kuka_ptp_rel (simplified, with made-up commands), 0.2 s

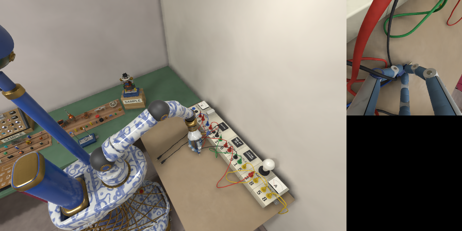R joints 0 61 14 85 -52 59 -155, 555 -41 20, -8 -51 -85, -92 -28 26, 8, tips 0 -12 146, 9 5 144, -11 8 146. Torso joints 587. Base. Camera 235 -506 1052, 24 60 -76, 88 -47 -10

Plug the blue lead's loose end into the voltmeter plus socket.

PTP_REL {A1 -0.13, A2 -0.75, A3 -0.15, A4 1.83, A5 -0.23, A6 -0.75, A7 1.01}
GRIP(0.0)
